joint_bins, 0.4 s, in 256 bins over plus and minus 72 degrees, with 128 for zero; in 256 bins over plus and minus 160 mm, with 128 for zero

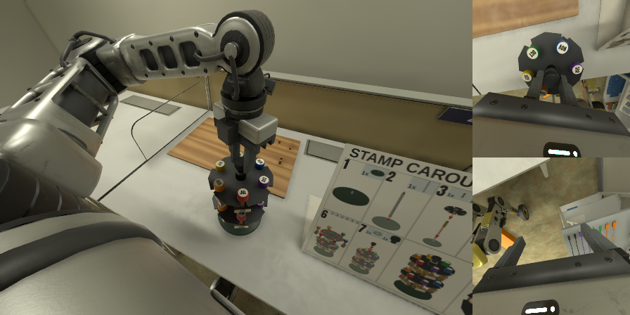R joints 105 33 65 109 72 101 34, 57 -572 282, 0 0 -100, 0 -100 0, 110. L joints 98 49 -79 129 -75 100 65, 316 156 236, 0 0 -100, -29 -96 0, 30. Torso joints 355. Base. Head 31 45. Camera 110 43 481, 61 37 -70, 52 -85 0

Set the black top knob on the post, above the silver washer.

128 128 128 128 128 128 128 255 122 127 135 128 126 132 58 61 128 128 128 128 128 128
